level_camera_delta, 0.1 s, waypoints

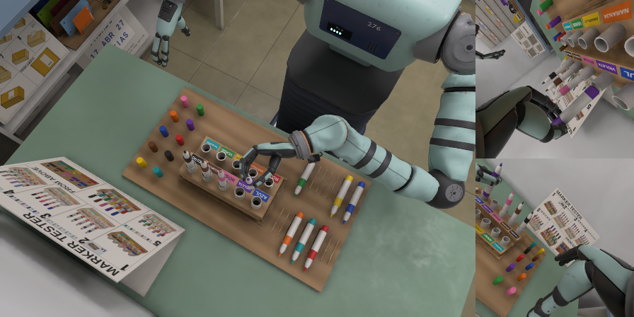R -159 666 521, 0 100 0, -54 0 -84, 81, tips 13 -10 103, 18 89 104, 3 90 105. L 19 729 212, -52 19 -83, 85 2 -53, 14, tips 12 -26 104, 18 -52 106, 3 -53 105. Base. Camera 922, -2 94 34, 100 2 0

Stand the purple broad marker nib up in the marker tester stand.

R501500500500500500500 L477502499484502508487t501492498i500506498m500502499 B500500500
